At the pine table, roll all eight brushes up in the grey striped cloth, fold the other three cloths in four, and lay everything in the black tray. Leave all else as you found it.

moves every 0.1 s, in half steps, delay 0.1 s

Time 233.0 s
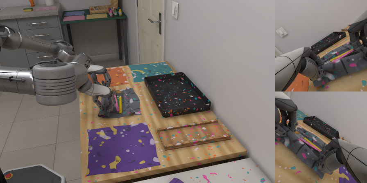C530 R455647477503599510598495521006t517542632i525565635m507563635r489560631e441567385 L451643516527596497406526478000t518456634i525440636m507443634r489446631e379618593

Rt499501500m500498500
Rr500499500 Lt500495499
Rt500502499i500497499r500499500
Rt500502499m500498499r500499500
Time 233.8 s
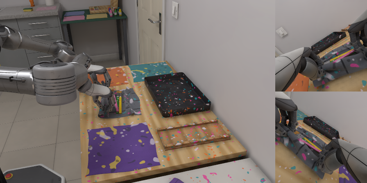C530 R455647476503599510598495521003t517543632i524563634m507561635r489558631e441567385 L451643516527596497406526478000t518456634i525440636m507443635r489447631e379618593

Rt499501500 Lt500494498
Rt499501500 Lt500494498
Rt499501500 Lt500494498
Rt499501500i500498500 Lt500494498
Rt499501500 Lt500494498
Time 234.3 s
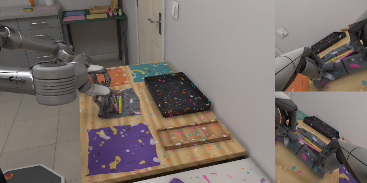C530 R455647476503599510598495521003t517543633i524563634m507561635r489558631e441567385 L451642516527596497406526478000t518456634i525440636m507443635r489447631e379618593

R499500499i500497500r500499500 L499498499t500493498i499506498m500502499
R499496499t500502500m500499500 L499496499500502503500t500493498
R500490500t500502499m500499500 L501492499t500493497
R501484501t500503499i500497499m500498500r500499500 L503488500500500506500t500493497
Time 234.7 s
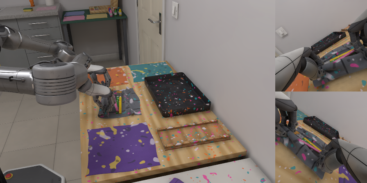C530 R455647476503599510598495521001t517543633i524561635m507560634r489558631e441566385 L451642516526597497405525479000t518456634i525440636m507443635r489447631e380617593

R504478502t500504499i500497499r500499500 L503488500498500507500t500493497
R504476502500500497500t500504499 L504488499498500507500t500493498
R504478502t500503499 L506488500498500507500t500493498
R504480502t500503499i499497499m500498499r500499500 L507488502498500507500t500493498e513480502
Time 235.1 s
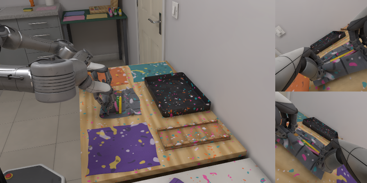C530 R456643477504599510598494521000t518545633i525560634m507559635r489557631e441564385 L452641516522597496404521479000t518456633i525441635m507443635r489447631e381615592

R507484502t500503499 L507492502498500507500t500493498
R508488503501500499500t500503499 L510492502500500506500t500493498
R511492503t500503499 L513494502500500506500t500493498
R513492502t500503499 L514494503500500506500t500493498
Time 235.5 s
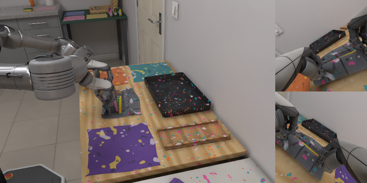C530 R458640477504599510597494521000t518545633i524560634m507559634r489556631e441562385 L453639516517598495404516479000t518455634i525440636m507443635r489447631e384612593

R516492502500500497500t500503499 L517494503497500506500t500493498
R516492502t500503499 L517494503497500506500t500493497
R514494503t500503499 L517494503498500504500t500493497
R513494505t500503499 L515494505500500503500t500493498
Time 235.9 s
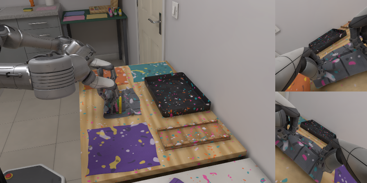C530 R461639478506599510597492522000t518545633i524560635m507558634r489556631e441562385 L457638517513599494403511479000t518455634i525440636m507443635r489447631e385610592

R510496502t500503499 L511496503500500503500t500493498
R506496500t500503499 L507498502t500493498i499506498
R503498500t500503499 L503498500t500492497
Rt500503499 Lt500493497
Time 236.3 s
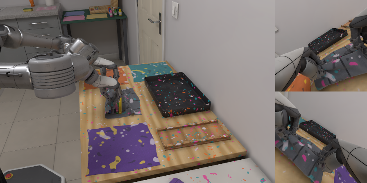C530 R464638478506599510597492522000t518545633i524560635m507558634r489556631e441562385 L460638518510599494403509478000t518455634i525440636m507443635r489447631e387609591

Rt500503499 Lt500493498
R497498500t500503499 Lt500493498
Rt500503499 Lt500492498
Rt500503499 Lt500492497
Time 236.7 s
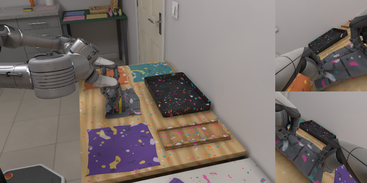C530 R464638479506599510597492521000t518545633i524560635m507558634r489556631e441562385 L460638518511599494403509478000t518455634i525440636m507443635r489447631e387609591

Rt500503499 Lt500493498
R500498500t500503499 Lt500493498
R503498500t500503499 L500498500500500503500t500493498
R506498500t500503499 L503498500t500493497
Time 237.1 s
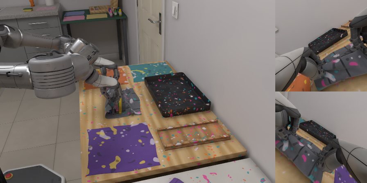C530 R464638479506599510597492521000t518545633i524560635m507558634r489556631e441562385 L460638518510599494403509478000t518455634i525440636m507443635r489447631e387608591

R510498502500500503500t500503499 L507496502500500503500t500493497
R513498505t500503499 L507496502498500504500t500493498
R515496505500498503500t500503499 L508498503t500493498
R518496505500500503500t500503499 L508498503498500504500t500493498
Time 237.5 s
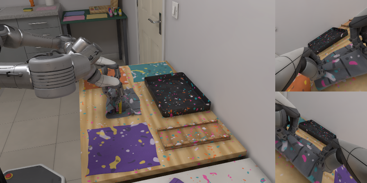C530 R467638479504599510597494521000t518545633i524560635m507558634r489556631e441562385 L461637518508599493403506478000t518455634i525441636m507443635r489447631e388608591

R520496503498500504500t500503499 L510496502498500504500t500493498
R520496503498500504500t500503499 L510496502498500504500t500493498
R520498503500500503500t500503499 L510498504498500504500t500493497
R518498505500500503500t500503499 L508498503498500504500t500493497
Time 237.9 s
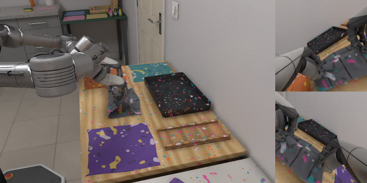C530 R471638480501600509598497522000t518545633i524560635m507558634r489556631e441561386 L464637518505600492402503478000t518455634i525440636m507443635r489447631e389607590

R514496503500500503500t500503499 L507496502500500503500t500493497
R510496502t500503499 L506496500500500503500t500493498
R506498500t500503499 L503496500t500493498
R503498500499500501500t500503499 L500498500t501492498
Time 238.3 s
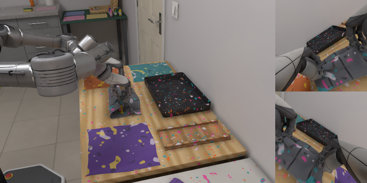C530 R474637481499600509598499522000t518545633i524560634m507558634r489556631e442561387 L466637519502600492402500478000t518456634i525441636m507443635r489447631e390606590

Rt500503499 Lt501492497i499507498
R499498501500500500500t500503499 Lt501492497
Rt500503499 Lt500493498i499506498
Rt500503499 Lt500493498
